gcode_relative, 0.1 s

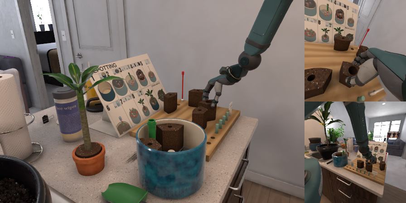R 563 125 1014, 7 32 -94, 97 -23 0, 43, tips 16 15 125, 23 74 125, 7 74 125. Base. Camera -84 759 1358, 82 -45 -36, -49 -87 -3

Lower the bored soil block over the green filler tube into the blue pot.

G91 G1 X0.0 Y0.0 Z0.0 A0.0 B0.0 C0.0 S28.4
M100 (thumb) -0.3 1.6 -0.5
